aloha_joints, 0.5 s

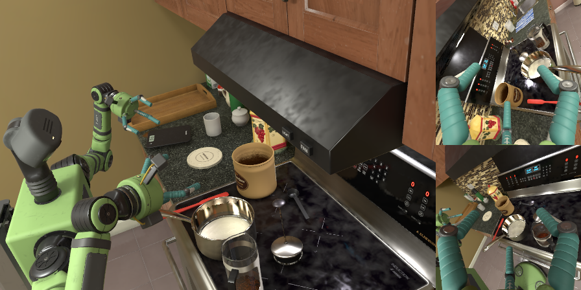R joints 99 84 -42 132 -68 61 19, 379 -184 464, 69 64 -33, 69 -73 4, 102. L joints 14 59 51 125 -60 88 -28, 349 292 394, 59 -76 -28, -80 -50 -33, 102. Torso joints 784. Camera 362 -930 983, 14 85 -52, 96 -24 -15
[0.251, 1.027, 0.886, 2.179, -1.044, 1.543, -0.489, 1.00, 1.728, 1.465, -0.726, 2.308, -1.187, 1.063, 0.324, 1.00, 0.784]

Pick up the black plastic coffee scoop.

[0.242, 1.009, 0.891, 2.187, -1.052, 1.549, -0.496, 1.00, 1.717, 1.481, -0.733, 2.322, -1.187, 1.043, 0.317, 1.00, 0.763]
